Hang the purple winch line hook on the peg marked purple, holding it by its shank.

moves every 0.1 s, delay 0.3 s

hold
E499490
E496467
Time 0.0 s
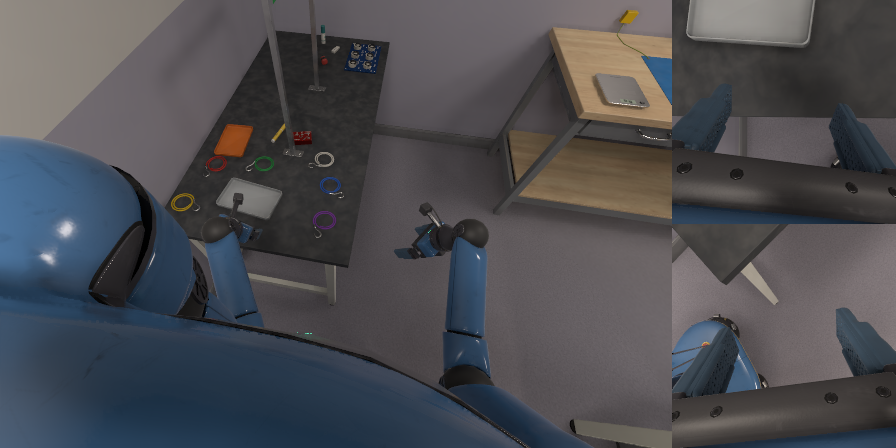C560 R552692347462586535569501573094e558649248 L424699364495583555591527467094e457653258 E524560

E494441
E492427
E493435
hold
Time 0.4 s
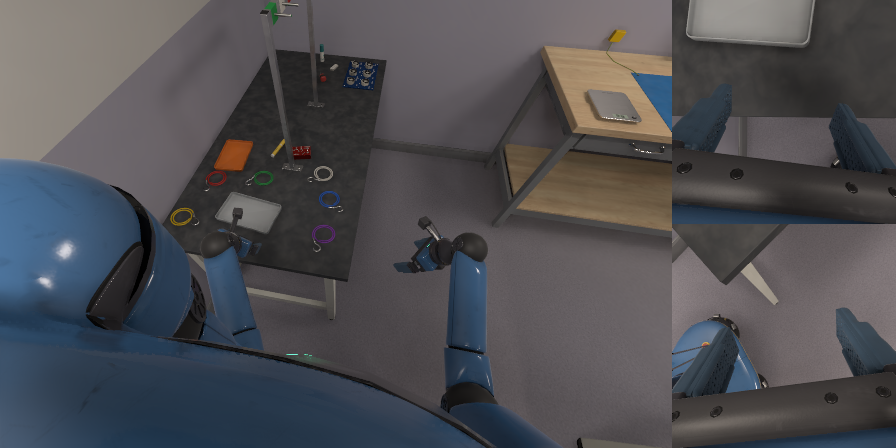C557 R551693346462586535568501573094e558650248 L423700363494583555591527468094e457653257 E524557

hold
hold
hold
hold
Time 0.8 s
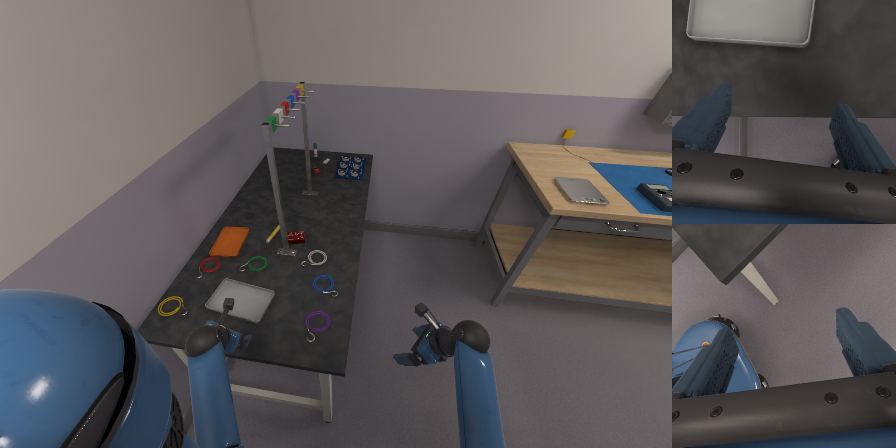C542 R548698344461586534567501575094e557655246 L419705358493583555591527470094e457659253 E522541

hold
hold
L500500500499510506500
L500500500498521514500
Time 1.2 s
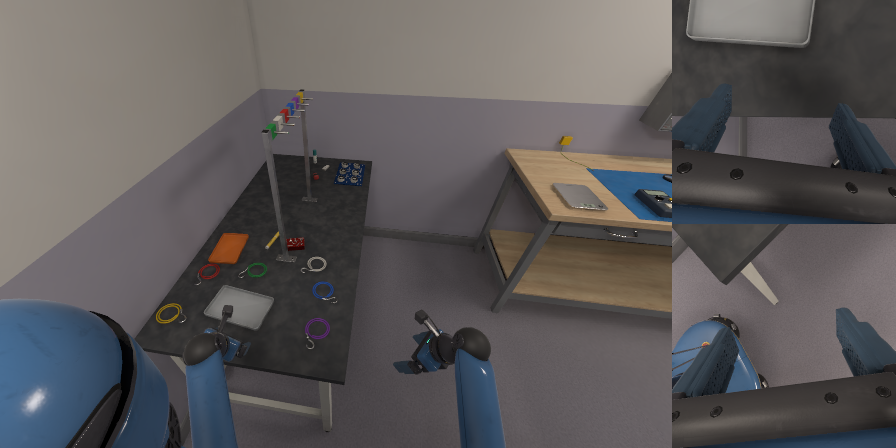C540 R548699344461586534566501575094e557656246 L419705357493583555592527470094e457659252 E522540

L500500500498531521500
L500499500497540526500
L500499499496544529500
L500500500496544529500
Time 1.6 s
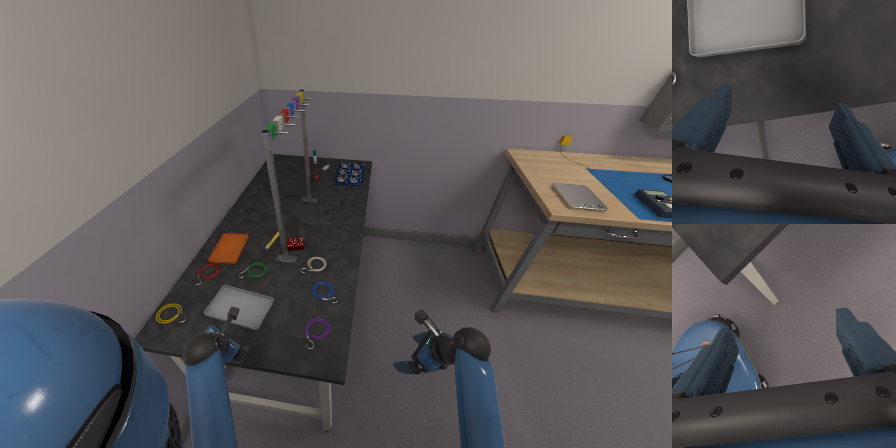C540 R548699344461586534566501575094e557656246 L419706357493583555578539451094e457659252 E522540

L500500500497538526500
L500500500497532521500
L504500501497525516500
L508501503497519512493
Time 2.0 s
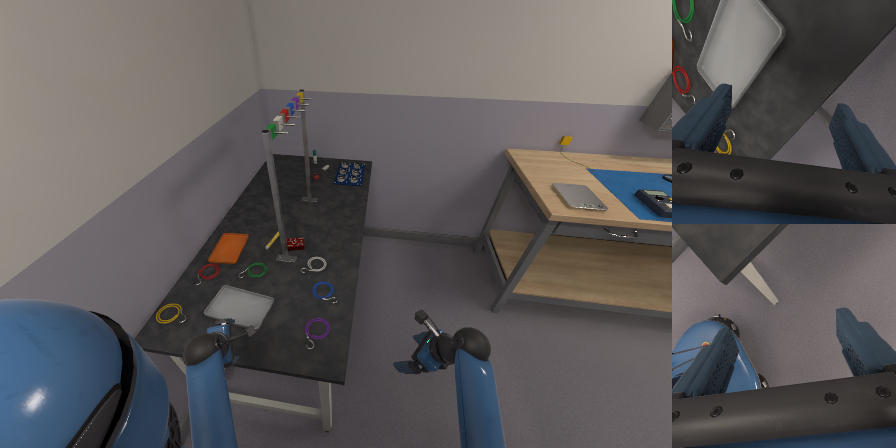C540 R548699344461586534566501575094e557656246 L419706357493583555512555418094e457659252 E522540

L516502507495515509500
L524503510494513507484
L530502511493514507500
L534501512493516507492
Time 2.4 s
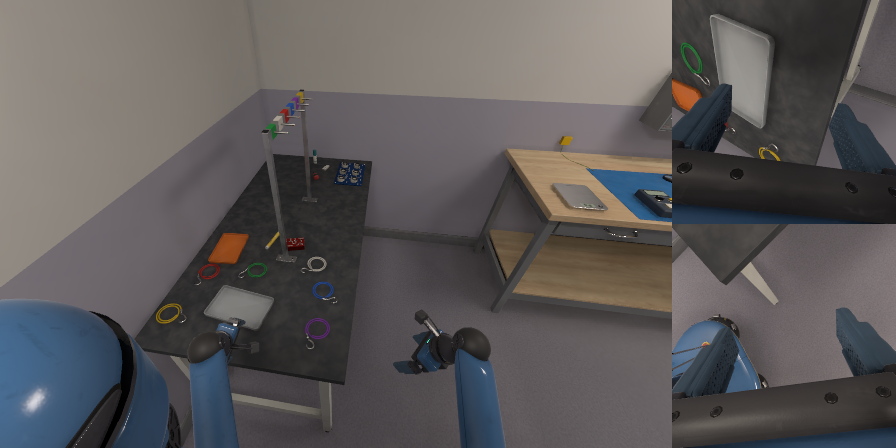C540 R548699344461586534566501575094e557656246 L422706358493584553470549418094e456659252 E522540

L536499513495517507500
L536499512496517506491
L536502510496517506500
L536506510496517506492
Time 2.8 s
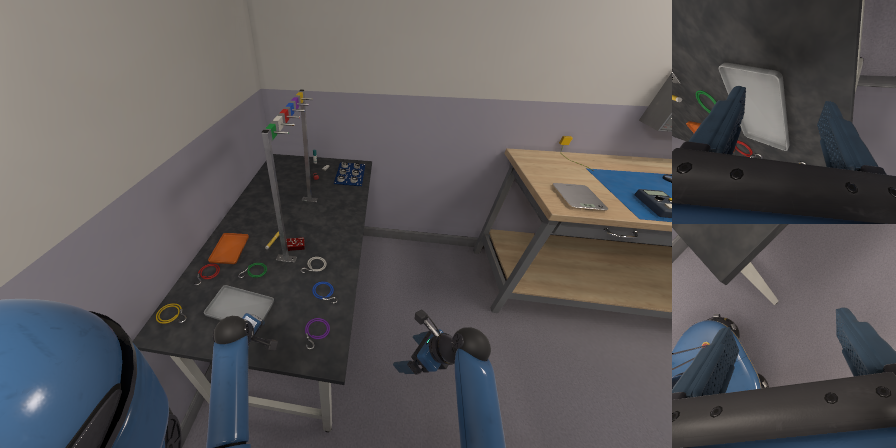C540 R548699344461586534566501575094e557656246 L433707363494588547450538422070e454659257 E522540

L535512509496517507500
L534518509497517508493
L533523508497516510500
L533524507497514511495
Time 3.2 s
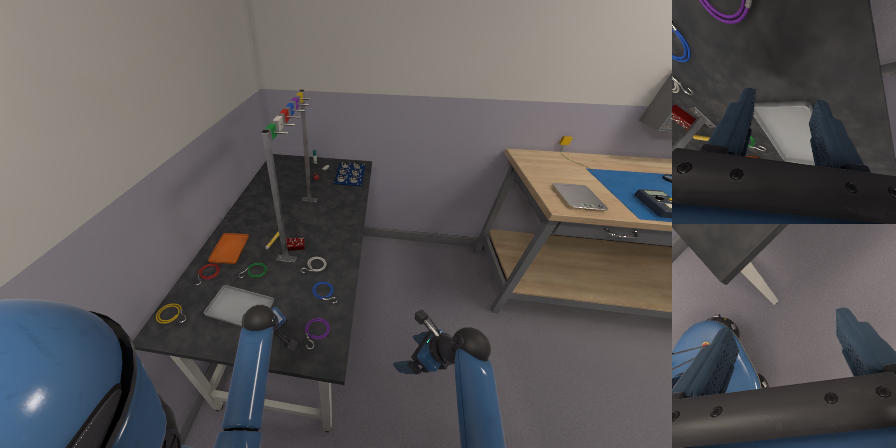C540 R548699344461586534566501575094e557656246 L451709368496591542425525439053e453659263 E522540

L531522504497512511500
L526517503497509509500
L518511502498506506500
L510506501499504504500
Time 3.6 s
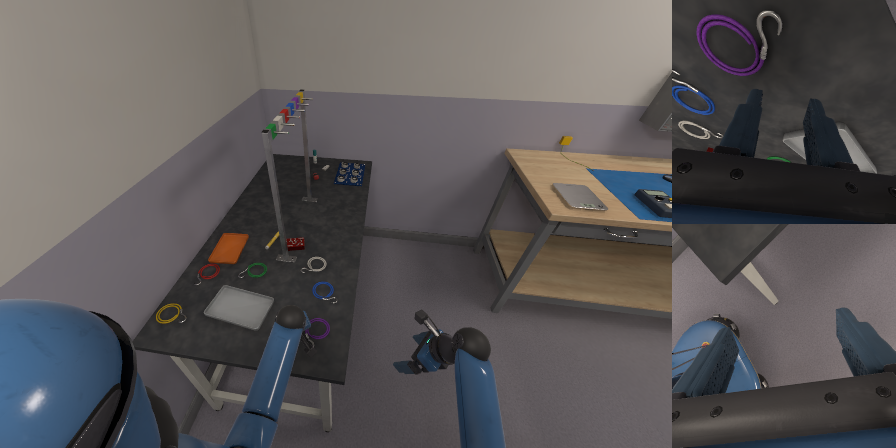C540 R548699344461586534566501575094e557656246 L464718371492592539412511455041e455659270 E522540

L504502500
hold
hold
L500500500
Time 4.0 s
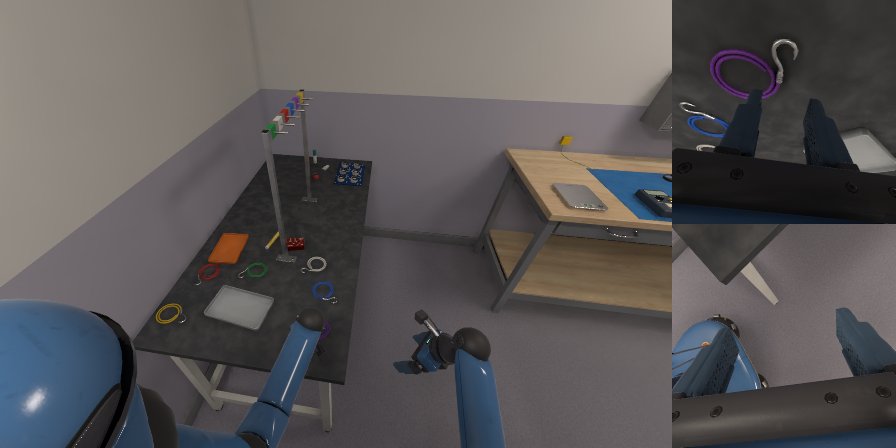C540 R548699344461586534566501575094e557656246 L473723372486592537407500465041e457658275 E522540

L500501500
L501505500
L501511501
L502520502
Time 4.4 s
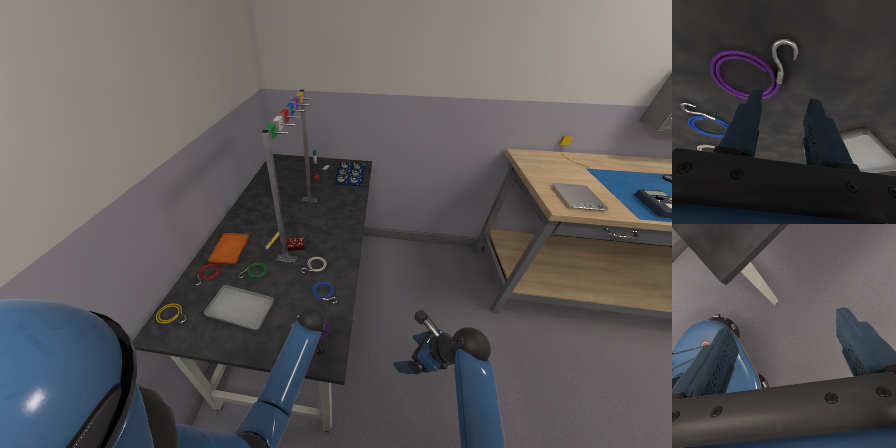C540 R548699344461586534566501575094e557656246 L473723373486592537407500464041e458658275 E522540

L503526503
L502524502
L501519501
L500513503
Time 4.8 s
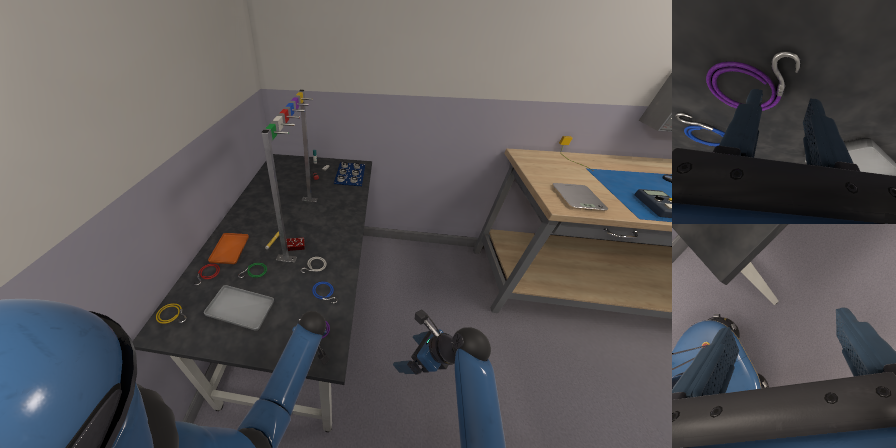C540 R548699344461586534566501575094e557656246 L473729373486592537407500464041e458658277 E522540

L498508505
L496503508
L496500512
L495501513
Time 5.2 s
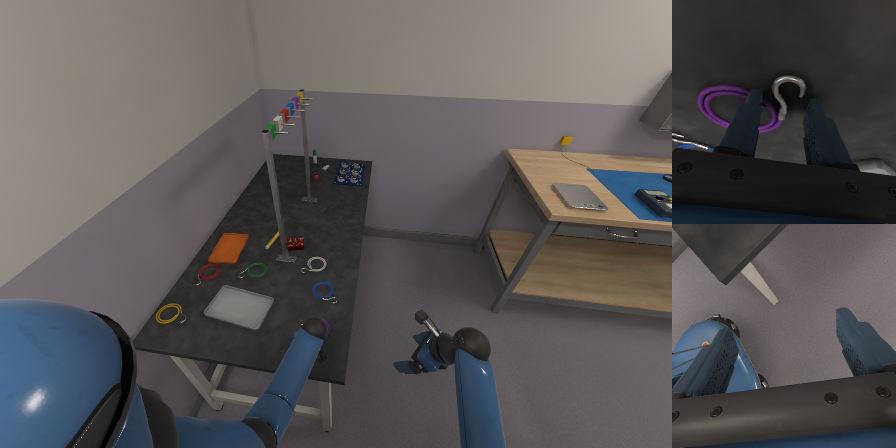C540 R548699344461586534566501575094e557656246 L474738375486592537407500464041e459657281 E522540

L495501512
L496500509
L497500506
hold
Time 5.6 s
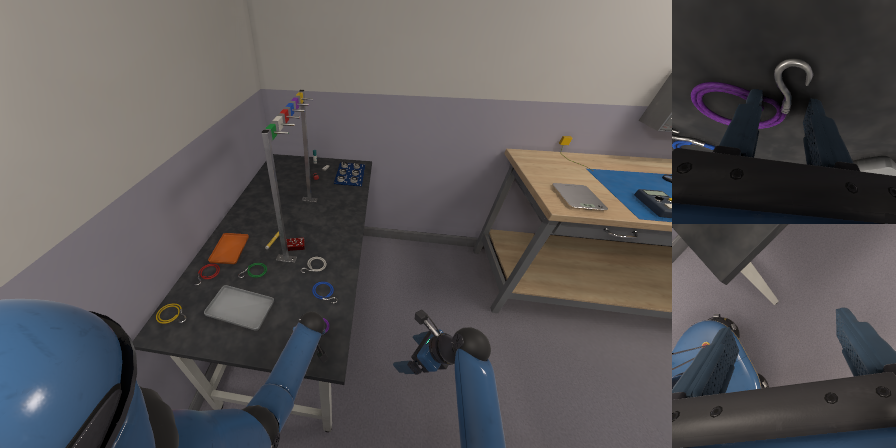C540 R548699344461586534566501575094e557656246 L472738380486592537407500464041e460656286 E522540

hold
hold
L500501500500500500460
hold
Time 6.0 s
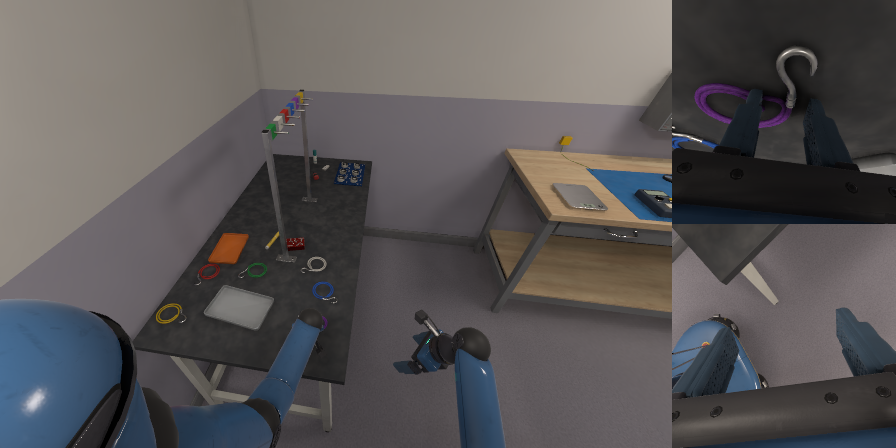C540 R548699344461586534566501575094e557656246 L471738382486592537407500465041e460655288 E522540

hold
hold
hold
hold
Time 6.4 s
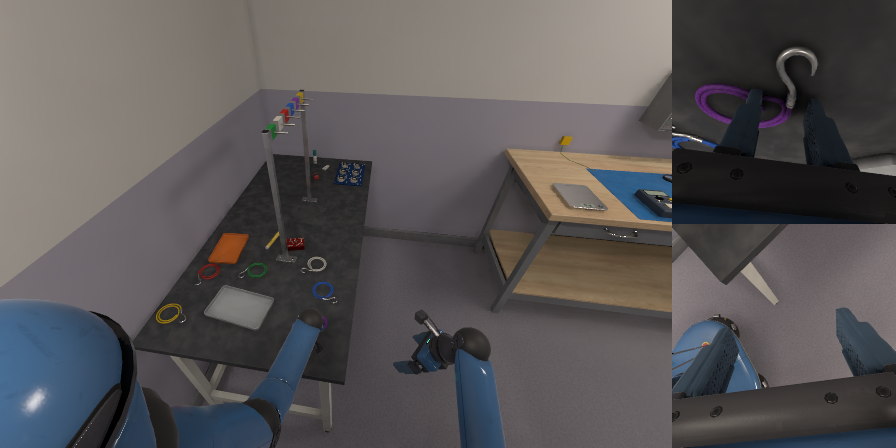C540 R548699344461586534566501575094e557656246 L471738382486592537407500465041e460655288 E522540

hold
hold
hold
hold
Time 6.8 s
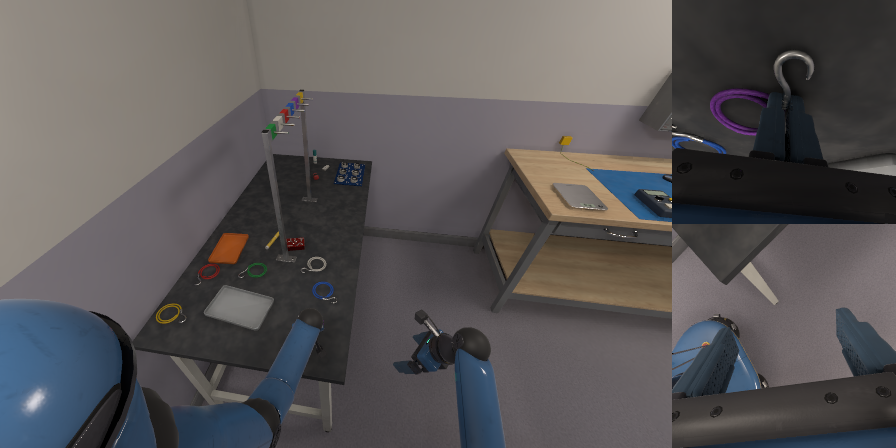C540 R548699344461586534566501575094e557656246 L471738382486592537407500465007e460655288 E522540

L499498500498501501500
L498494500497503502500
L497486501496506504500
L496480502495508507500
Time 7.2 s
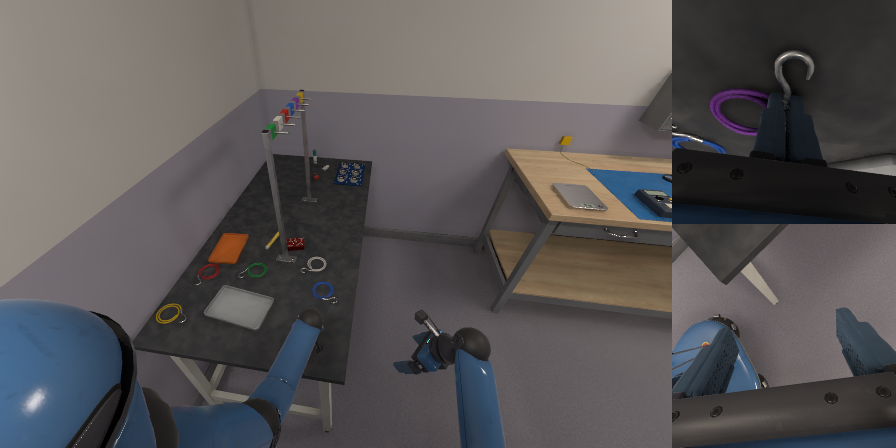C540 R548699344461586534566501575094e557656246 L471738382486592537406500465007e460655288 E522540

L495474502493511509500
L495470502492513509500
L495468502491513509500
L494468502491513510500
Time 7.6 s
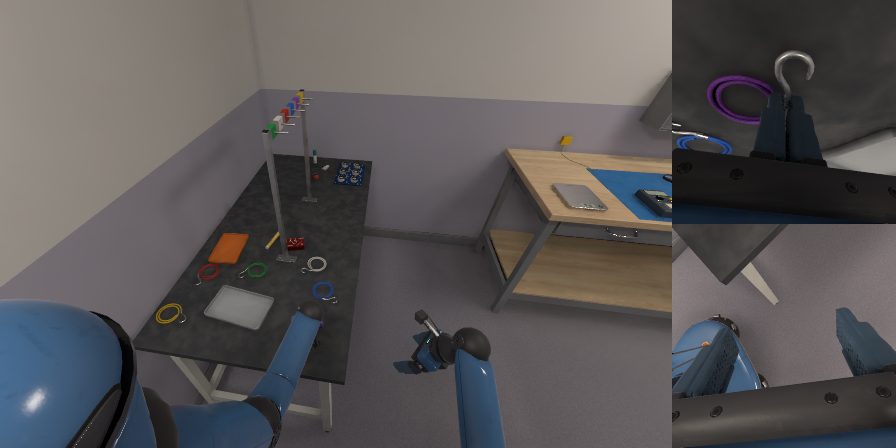C540 R548699344461586534566501575094e557656246 L470732382482593532404490475007e460655289 E522540

L493468503491513510500
L493469503491513510500
L493469504491513510500
L494469504491513510500
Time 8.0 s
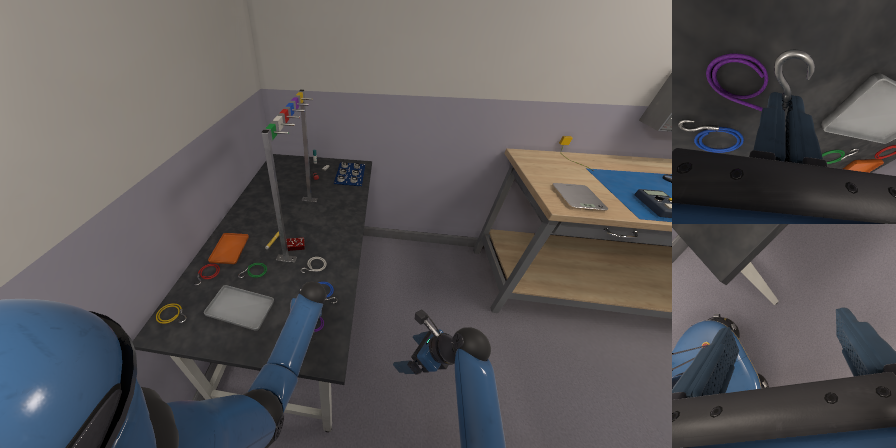C540 R548699344461586534566501575094e557656246 L467718383475594524403475497007e461654292 E522540

L494468505491513510500
L494469506491513510500
L495469507491513510500
L496469507491513510500
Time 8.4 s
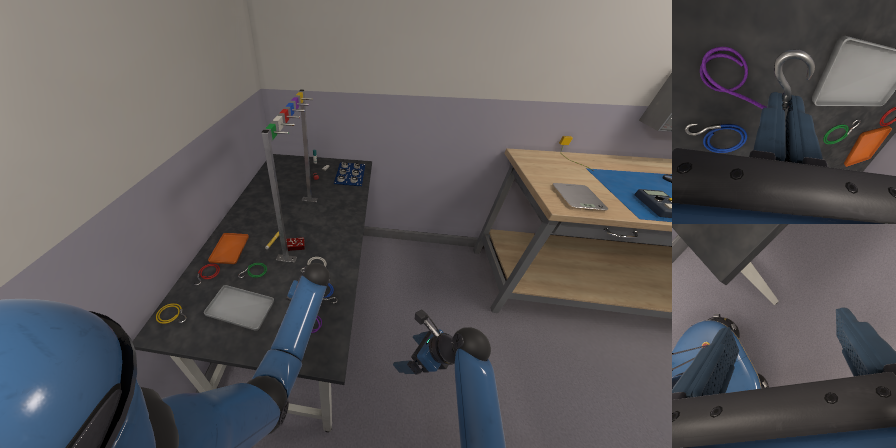C540 R548699344461586534566501575094e557656246 L464704385465592517410462521007e463651297 E522540

L496469508491513510500
L496469509492513510500
L498468509492513511500
L499468509493512512500
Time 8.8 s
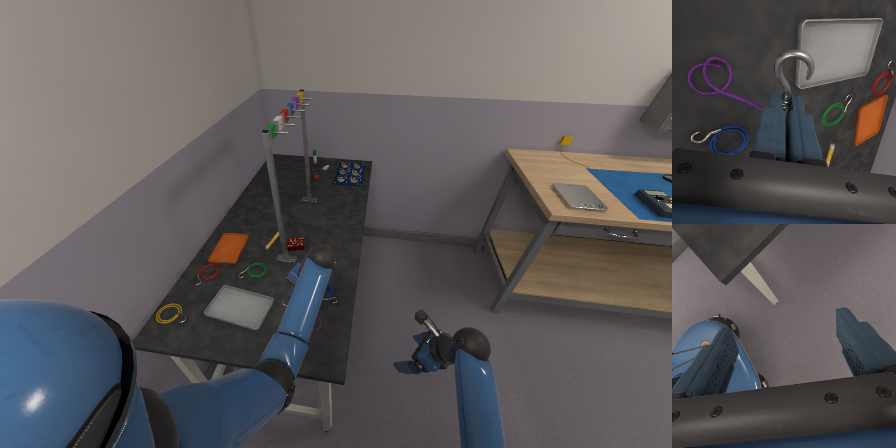C540 R548699344461586534566501575094e557656246 L462690388455588513423454544007e465648303 E522540

L499468509493512512500
L498468510493513512500
L498467511493512512500
L497465512493511512500
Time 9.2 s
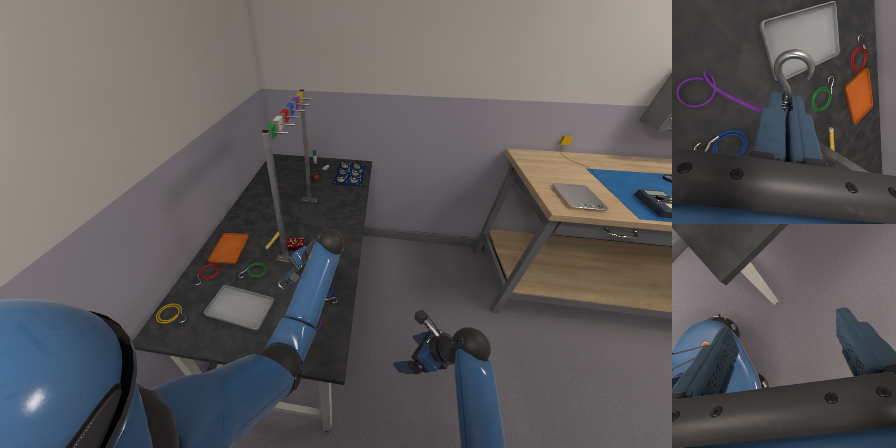C540 R548699344461586534566501575094e557656246 L461676392443581513442449563007e469644309 E522540

L496464512493511513500
L494463513493511514500
L491461514493510514500
L489460515492509514500
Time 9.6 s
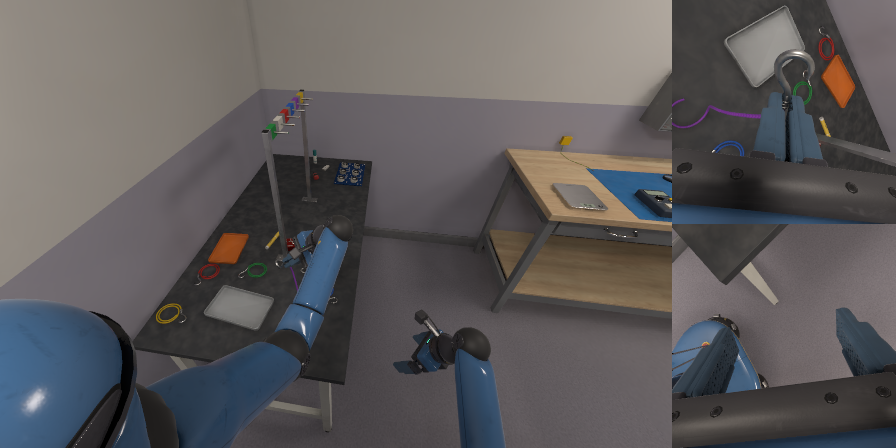C540 R548699344461586534566501575094e557656246 L460661397432571516465448578007e473639314 E522540

L486460516492508515500
L484460517492507515500
L482461519491507515500
L480462520491507515500
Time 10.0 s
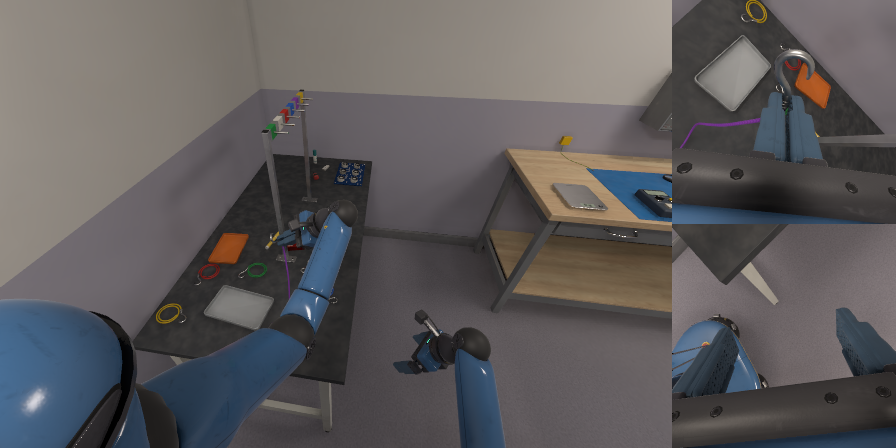C540 R548699344461586534566501575094e557656246 L456644404421558520488453588007e475634320 E522540

L478463522491508514500
L476464524491508514500
L475466525491507515500
L475467527491507515500
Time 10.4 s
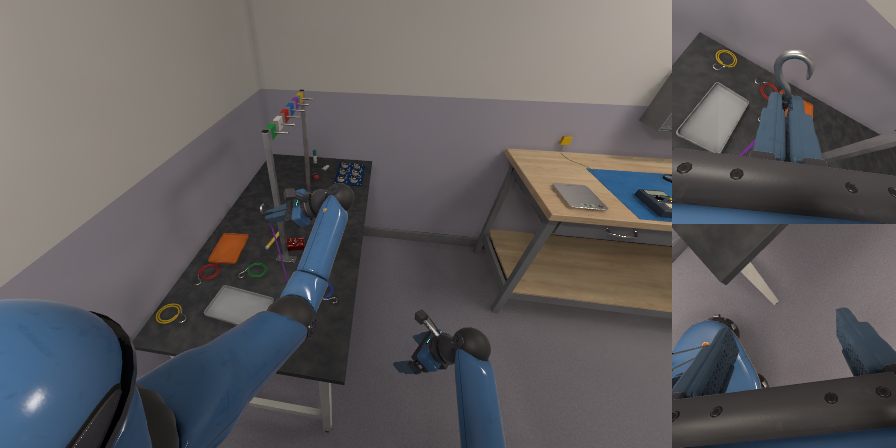C540 R548699344461586534566501575094e557656246 L449629411412543521505464593007e475627326 E522540

L474468528491507514500
L474469527491507514500
L478473523492507512500
L483478518493506510500
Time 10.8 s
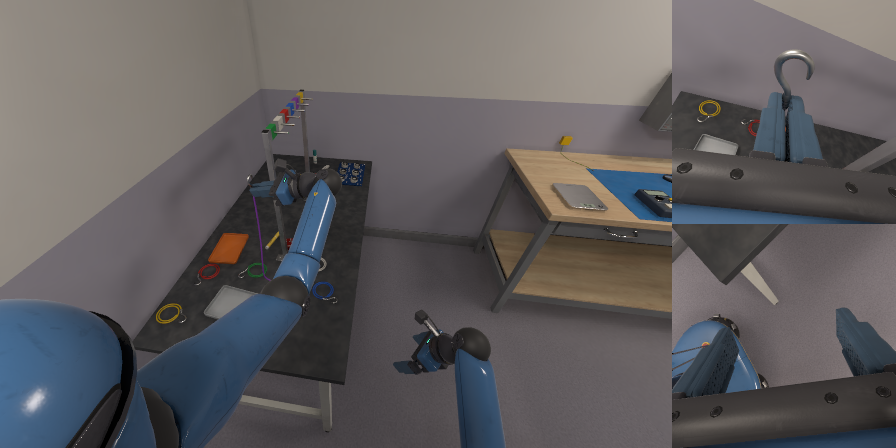C540 R548699344461586534566501575094e557656246 L438614422407527526521481596007e472620333 E522540

L489486512496504507500
L494492506498502504500
L498496503
hold
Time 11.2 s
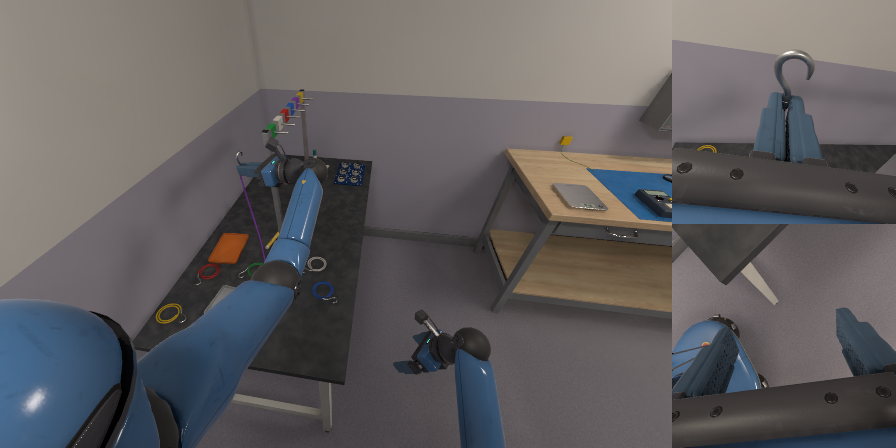C540 R548699344461586534566501575094e557656246 L427601433406512532533499595007e468614338 E522540

hold
hold
hold
hold
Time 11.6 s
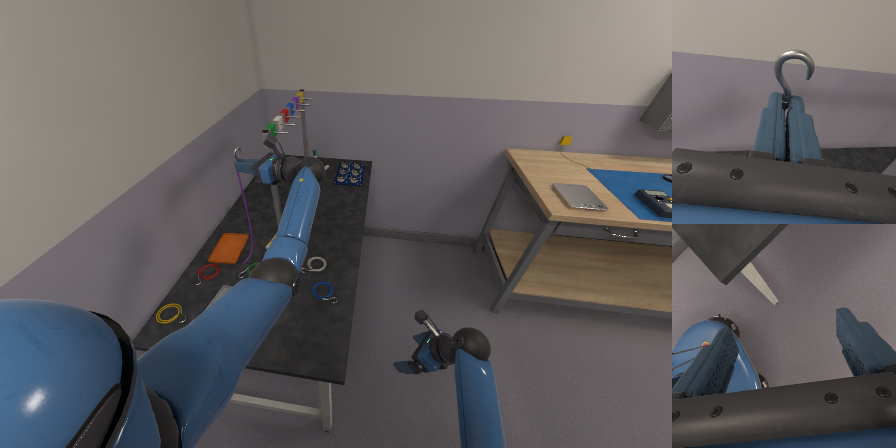C540 R548699344461586534566501575094e557656246 L426600435406511533534501594007e467613339 E522540

hold
hold
hold
hold
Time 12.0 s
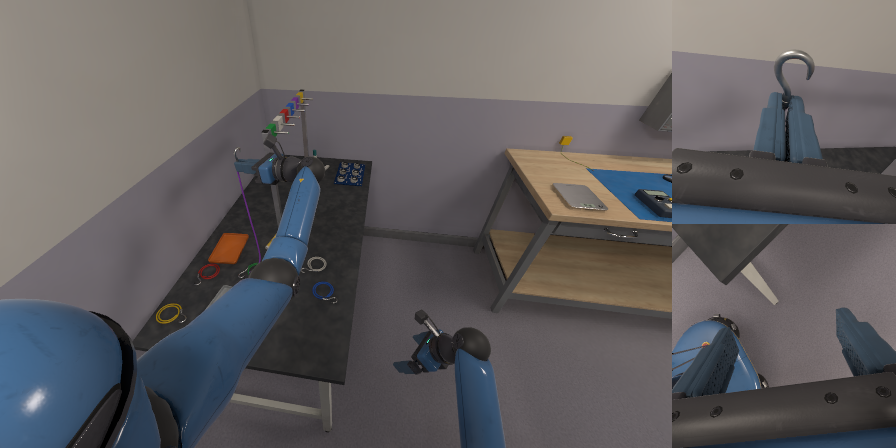C540 R548699344461586534566501575094e557656246 L426600435406511533534501594007e467613339 E522540

hold
hold
hold
hold
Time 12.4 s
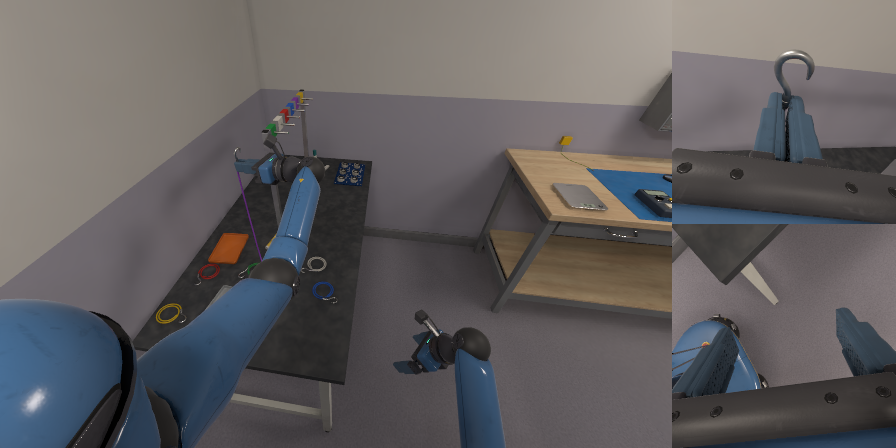C540 R548699344461586534566501575094e557656246 L426600435406511533534501594007e467613339 E522540

hold
hold
hold
hold
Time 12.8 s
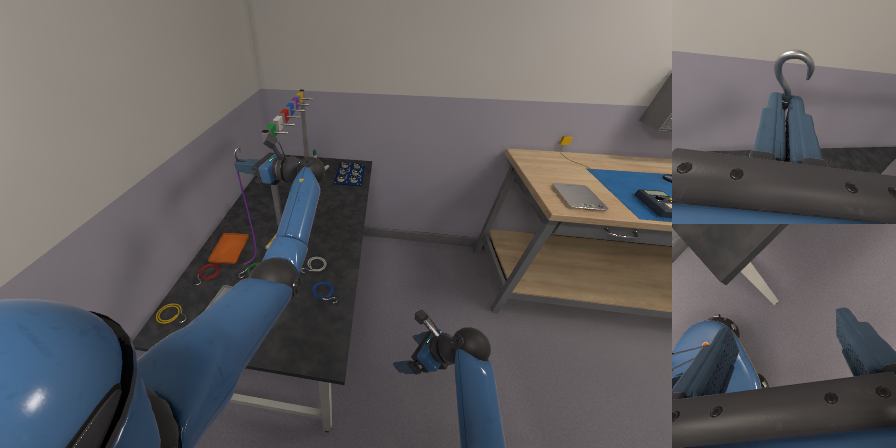C540 R548699344461586534566501575094e557656246 L426600435406511533534501594007e467613339 E522540

hold
hold
hold
hold
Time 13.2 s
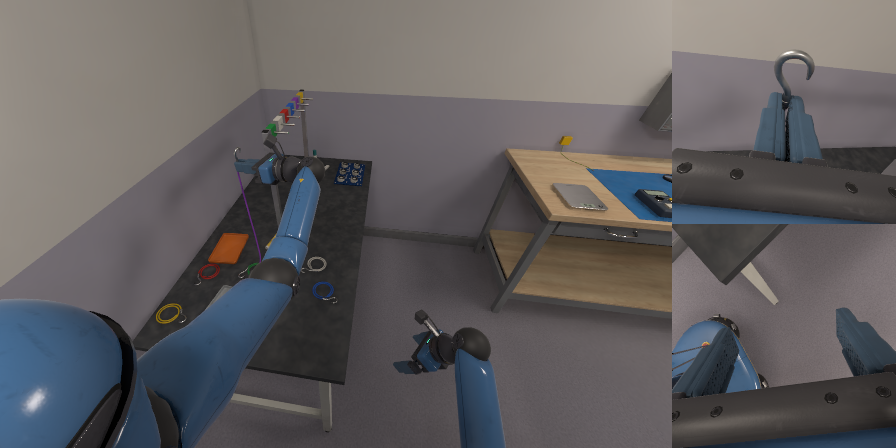C540 R548699344461586534566501575094e557656246 L426600435406511533534501594007e467613339 E522540

hold
hold
hold
hold
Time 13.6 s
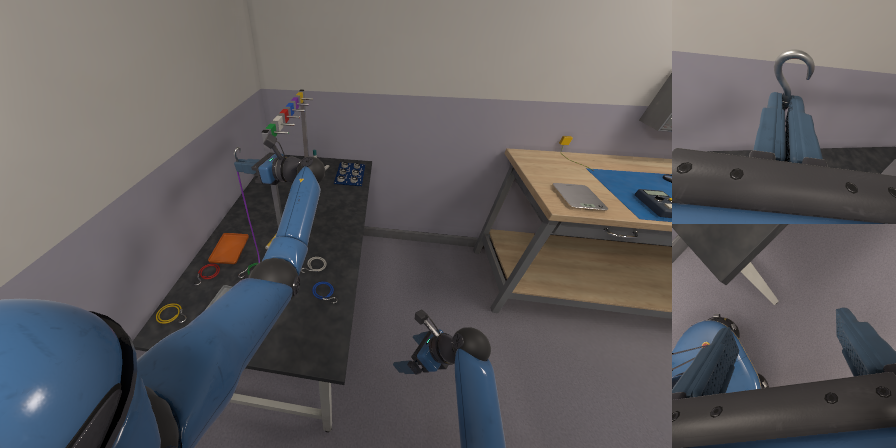C540 R548699344461586534566501575094e557656246 L426600435406511533534501594007e467613339 E522540

hold
hold
hold
hold
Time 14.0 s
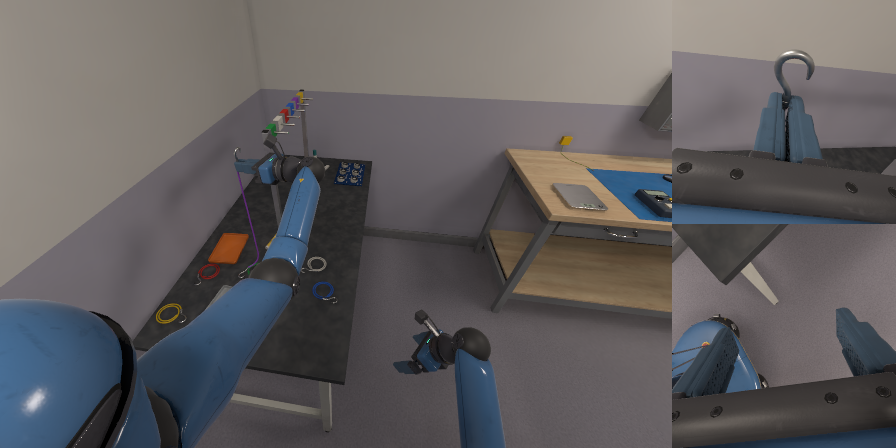C540 R548699344461586534566501575094e557656246 L426600435406511533534501594007e467613339 E522540

hold
hold
hold
B503498500
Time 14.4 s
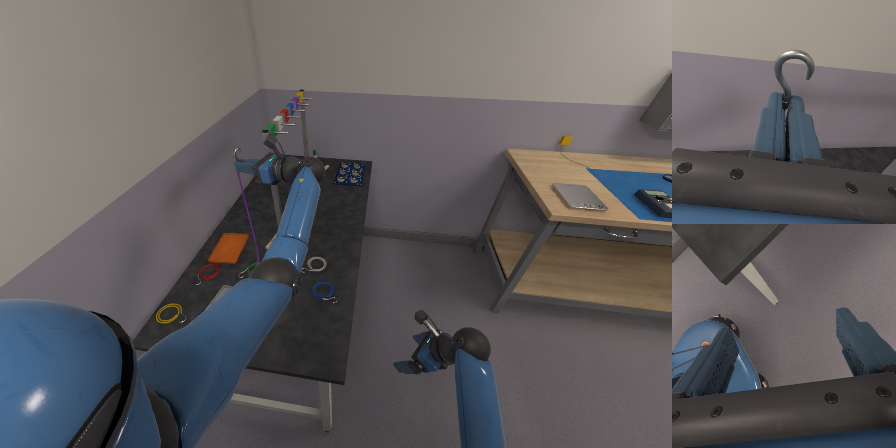C540 R548699344461586534566501575094e557656246 L426600435406511533534501594007e467613339 E522540

B506497500
B509495500
B512494500
B515492501
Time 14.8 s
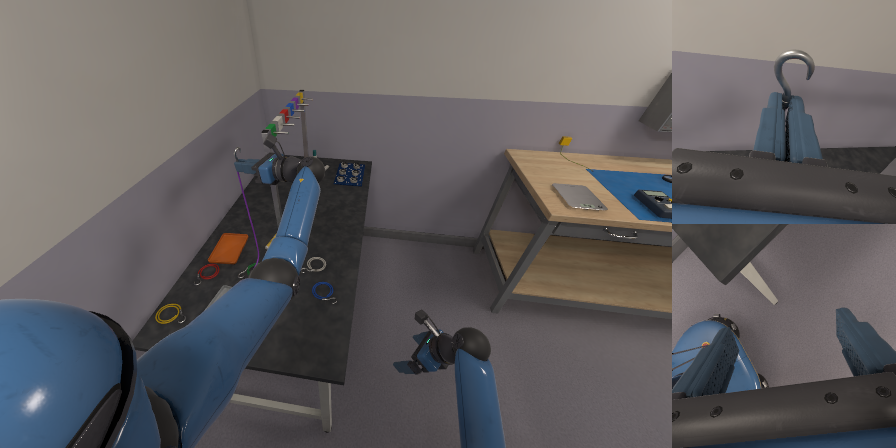C540 R548699344461586534566500575094e558656246 L426600435406511533534501594007e468613339 E522540

B517491501
B520489500
B522488500
B524487501
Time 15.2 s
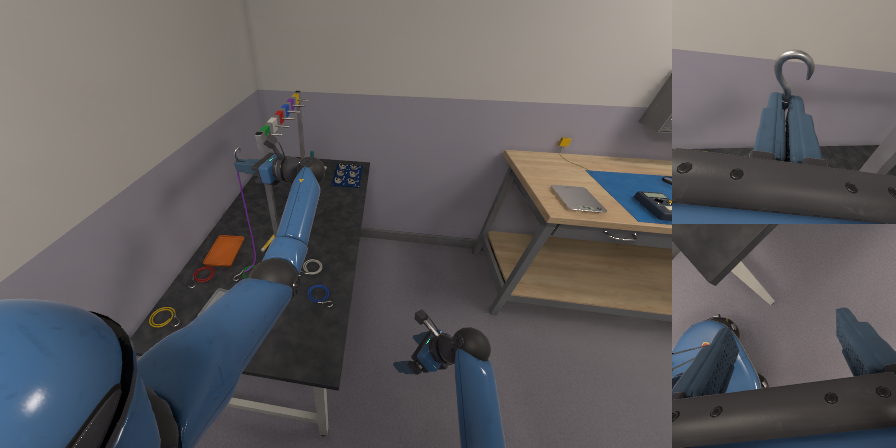C540 R548699344461586534566501575094e557656245 L426600435406511533534501594007e466613338 E522540

B526486501
B528485500
B529485500
B531484501
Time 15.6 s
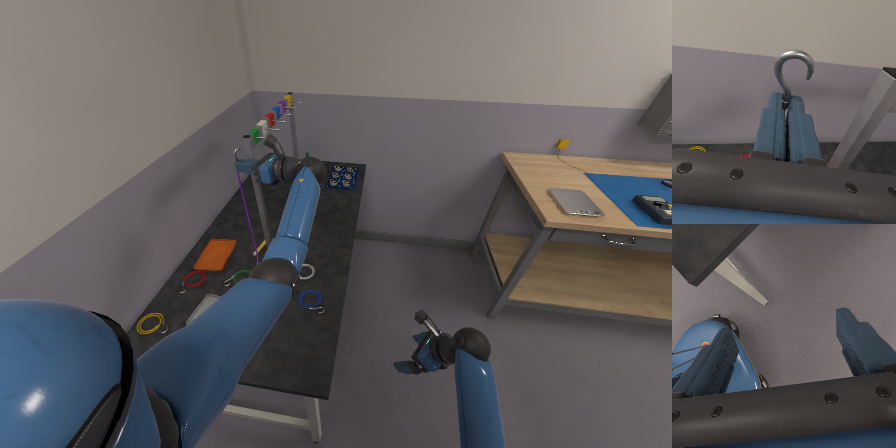C540 R548699344461586534566501575094e558656246 L426600435406511533534501594007e467613339 E522540

B532483501
B533482501
B533482500
B533482500
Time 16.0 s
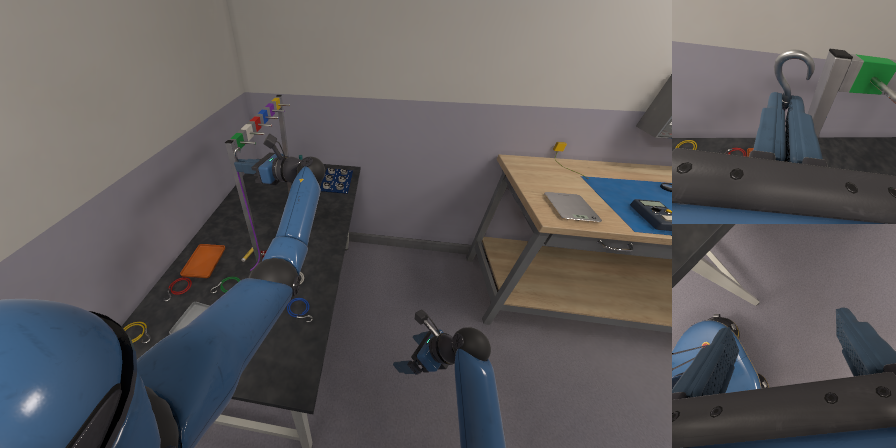C540 R548699344461586534566501575094e556656245 L426600435406511533534501594007e466613337 E522540

B533483501
B533483501
B533482501
B532483501
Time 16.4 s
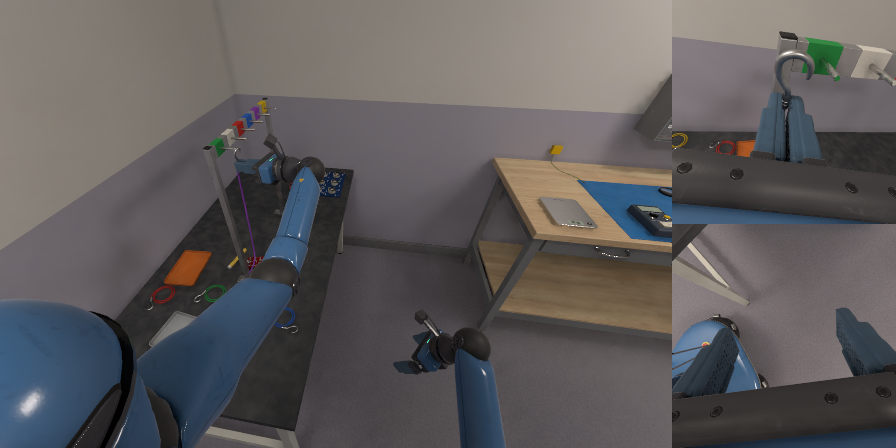C540 R548699344461586534566501575094e557656246 L426600435406511533534501594007e467613339 E522540

B531483501
B530484500
B529485500
B526486500
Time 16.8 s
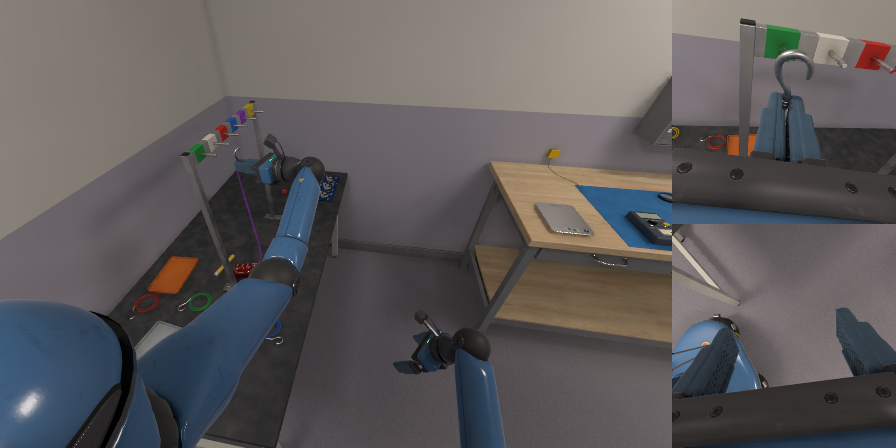C540 R548699344461586534566501575094e556656245 L426600435406511533534501594007e466613337 E522540

B524487501
B522488501
B520489500
B518490500
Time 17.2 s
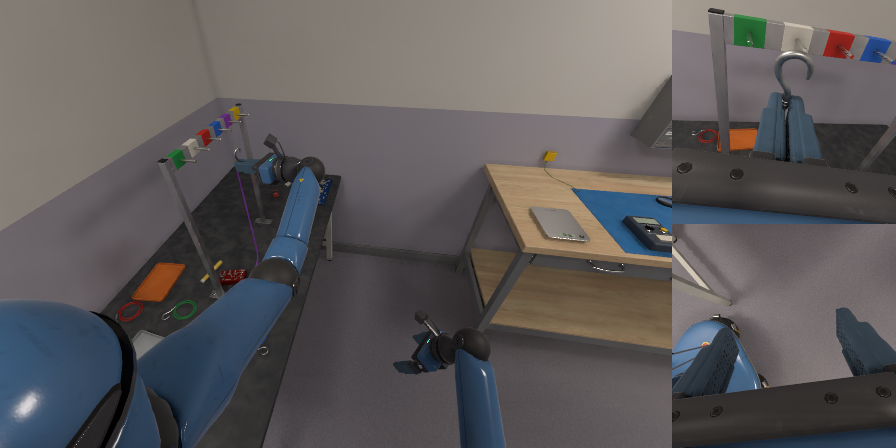C540 R548699344461586534566501575094e556656245 L426600434406511533534501594007e466613337 E522540

R500499499 B516492501
B513494500
B509495500
B506496500
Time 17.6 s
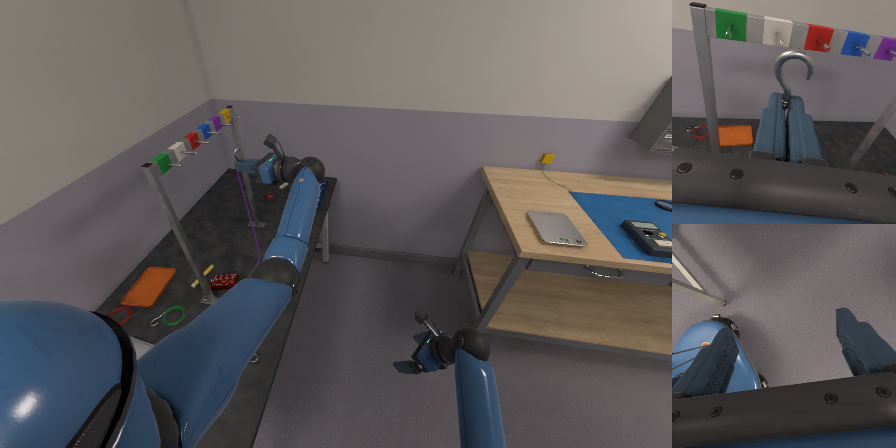C540 R548699344461586534566501575094e556656245 L426600435406511533534501594007e466613338 E522540

B504498500
hold
B502500501
B505500502
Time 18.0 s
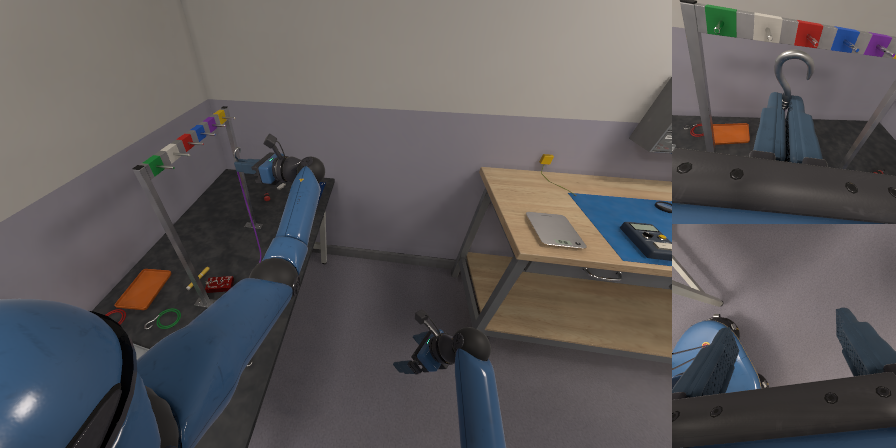C540 R548699344461586534566501575094e557656245 L426600434406511533534501594007e467613338 E522540

B509500503
B512500503
B514500504
B517500505
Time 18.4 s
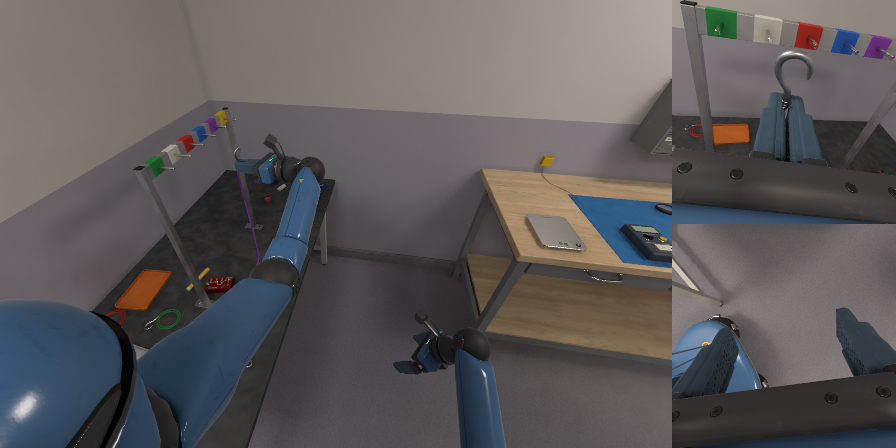C540 R548699345461586534566500575094e558656247 L426600435406511533534501594007e467613339 E522540

B520500506
B522500507
B524501507
B526501508
